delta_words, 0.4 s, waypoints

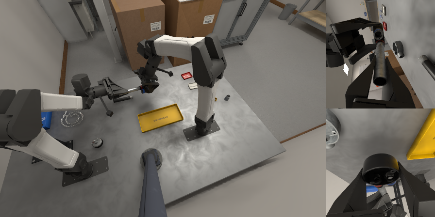R -81 533 459, -44 86 -27, 50 -1 -86, 64. L -197 512 406, 85 19 50, -32 92 21, 19. Camera 630, 0 86 51, 100 0 0

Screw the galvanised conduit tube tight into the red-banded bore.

R right 0 tipaway 0 close 10 L left 2 down 2 away 2 tipaway 42 cw 9 tipleft 25 close 10
